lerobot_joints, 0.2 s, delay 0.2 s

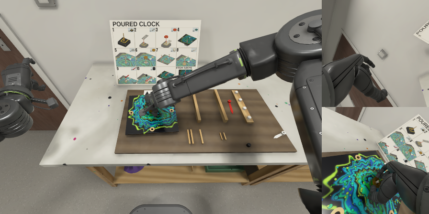R joints 109 14 -124 109 55 -46 88, 488 39 42, -1 -1 -100, 89 46 -2, 11, tips 14 23 90, 14 55 91, 5 38 53, -8 36 47, -18 35 43. L joints 112 95 -123 135 -16 -62 99, 506 406 215, 77 28 -57, -54 -20 -82, 45, tips 13 0 102, 13 -79 103, 5 -37 62, -8 -34 55, -18 -33 51. Torso joints 683. Base. Head 0 50. Camera 131 2 499, 64 0 -77, 0 -100 0
{"right_j1.pos": 109.1, "right_j2.pos": 13.8, "right_j3.pos": -124.4, "right_j4.pos": 108.9, "right_j5.pos": 55.2, "right_j6.pos": -46.1, "right_j7.pos": 87.9, "right_grip.pos": 14, "right_thumb_x.pos": 13.8, "right_thumb_y.pos": 22.8, "right_thumb_z.pos": 90.3, "right_index_x.pos": 14.5, "right_index_y.pos": 55.4, "right_index_z.pos": 91.2, "right_middle_x.pos": 5.3, "right_middle_y.pos": 37.7, "right_middle_z.pos": 52.8, "right_ring_x.pos": -8.4, "right_ring_y.pos": 35.9, "right_ring_z.pos": 47.3, "right_little_x.pos": -18.3, "right_little_y.pos": 35.4, "right_little_z.pos": 42.7, "left_j1.pos": 111.7, "left_j2.pos": 94.7, "left_j3.pos": -123.0, "left_j4.pos": 135.0, "left_j5.pos": -15.7, "left_j6.pos": -61.6, "left_j7.pos": 99.1, "left_grip.pos": 56, "left_thumb_x.pos": 12.9, "left_thumb_y.pos": 0.1, "left_thumb_z.pos": 101.7, "left_index_x.pos": 13.1, "left_index_y.pos": -78.7, "left_index_z.pos": 103.0, "left_middle_x.pos": 5.2, "left_middle_y.pos": -36.6, "left_middle_z.pos": 62.2, "left_ring_x.pos": -8.2, "left_ring_y.pos": -33.9, "left_ring_z.pos": 55.4, "left_little_x.pos": -18.2, "left_little_y.pos": -33.0, "left_little_z.pos": 50.6, "t1.pos": 683.3, "forward.pos": 0.0, "left.pos": 0.0, "turn_left.pos": 0.0, "pan.pos": 0.0, "tilt.pos": 50.0}

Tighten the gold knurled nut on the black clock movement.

{"right_j1.pos": 106.6, "right_j2.pos": -1.2, "right_j3.pos": -120.1, "right_j4.pos": 98.1, "right_j5.pos": 72.0, "right_j6.pos": -80.9, "right_j7.pos": 130.6, "right_grip.pos": 0, "right_thumb_x.pos": 14.8, "right_thumb_y.pos": 28.4, "right_thumb_z.pos": 87.8, "right_index_x.pos": 16.0, "right_index_y.pos": 46.4, "right_index_z.pos": 87.6, "right_middle_x.pos": 5.3, "right_middle_y.pos": 37.7, "right_middle_z.pos": 52.7, "right_ring_x.pos": -8.0, "right_ring_y.pos": 35.5, "right_ring_z.pos": 47.1, "right_little_x.pos": -18.1, "right_little_y.pos": 35.4, "right_little_z.pos": 42.6, "left_j1.pos": 111.7, "left_j2.pos": 94.8, "left_j3.pos": -123.0, "left_j4.pos": 135.0, "left_j5.pos": -15.7, "left_j6.pos": -61.5, "left_j7.pos": 99.1, "left_grip.pos": 56, "left_thumb_x.pos": 13.5, "left_thumb_y.pos": -0.7, "left_thumb_z.pos": 101.8, "left_index_x.pos": 13.2, "left_index_y.pos": -78.7, "left_index_z.pos": 102.9, "left_middle_x.pos": 5.2, "left_middle_y.pos": -36.4, "left_middle_z.pos": 62.8, "left_ring_x.pos": -8.3, "left_ring_y.pos": -33.7, "left_ring_z.pos": 55.7, "left_little_x.pos": -18.0, "left_little_y.pos": -32.7, "left_little_z.pos": 50.3, "t1.pos": 683.2, "forward.pos": 0.0, "left.pos": -0.1, "turn_left.pos": 0.0, "pan.pos": 0.0, "tilt.pos": 50.0}
